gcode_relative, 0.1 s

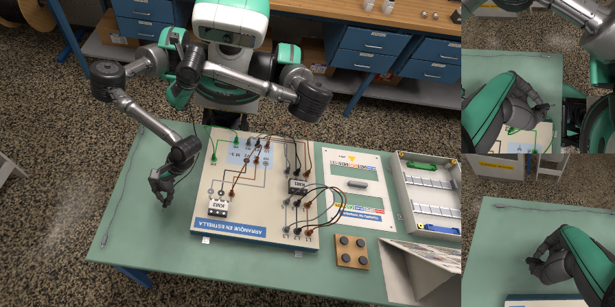R 580 -117 110, 44 18 -88, -32 -89 -34, 1, tips 16 36 123, 16 58 124, 7 45 63, -10 43 56, -22 42 52. L 271 -111 239, -54 24 -80, -38 78 49, 0, tips 16 -37 123, 16 -59 125, 7 -45 63, -10 -43 56, -22 -42 51. Base. Camera 881 65 875, -55 -1 -83, -13 99 7

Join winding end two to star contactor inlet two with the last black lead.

T1 G91 G1 X-7.5 Y4.1 Z5.1 A3.1 B3.6 C-3.8 S0.0
T2 G91 G1 X5.1 Y17.9 Z12.7 A4.7 B-3.5 C2.1 S0.3
